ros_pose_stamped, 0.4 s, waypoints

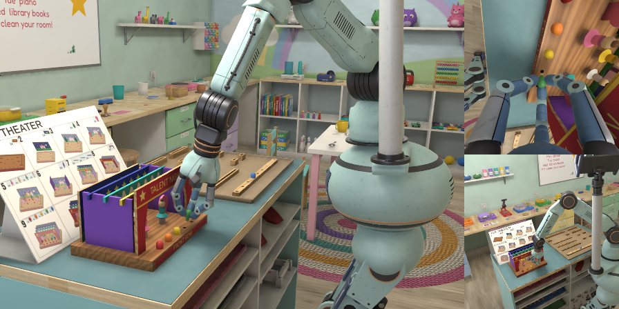R 346 413 68, 27 -1 -96, 93 -24 26, 11, tips 0 -14 147, 13 7 147, -10 6 147. Base. Camera -120 1361 476, 35 -90 -25, -93 -36 2
pose: {position: {x: 0.3458, y: 0.4132, z: 0.0680}, orientation: {x: 0.782, y: 0.609, z: 0.104, w: 0.085}}
gripper: {position: 0.0110}
thumb: {thumb_x: 0.0000, thumb_y: -0.0145, thumb_z: 0.1468}
index: {index_x: 0.0127, index_y: 0.0071, index_z: 0.1472}
middle: {middle_x: -0.0098, middle_y: 0.0059, middle_z: 0.1466}
base: {forward: 0.0000, left: 0.0000, turn_left: 0.000}

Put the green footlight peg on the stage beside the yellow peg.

pose: {position: {x: 0.3508, y: 0.4140, z: 0.0580}, orientation: {x: 0.782, y: 0.609, z: 0.109, w: 0.084}}
gripper: {position: 0.0000}
thumb: {thumb_x: 0.0000, thumb_y: -0.0085, thumb_z: 0.1441}
index: {index_x: 0.0046, index_y: 0.0015, index_z: 0.1431}
middle: {middle_x: -0.0031, middle_y: 0.0021, middle_z: 0.1436}
base: {forward: -0.0001, left: 0.0000, turn_left: 0.000}
